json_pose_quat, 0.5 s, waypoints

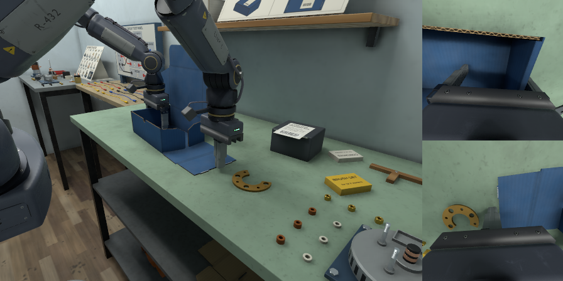R 516 -295 23, 0 0 -100, 9 100 0, 0. L 551 73 26, 0 3 -100, 9 100 3, 110. Base. Camera 120 -695 315, 62 68 -38, 74 -67 0
{"right": {"position": [0.516, -0.295, 0.023], "rotation": [0.001, -0.045, -0.999, 0.000], "gripper": 0.000}, "left": {"position": [0.551, 0.073, 0.026], "rotation": [0.001, -0.046, -0.999, -0.017], "gripper": 0.110}, "base": [0.000, 0.000, 0.000]}

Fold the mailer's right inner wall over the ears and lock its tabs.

{"right": {"position": [0.516, -0.285, 0.010]}, "left": {"position": [0.550, 0.073, 0.007]}}
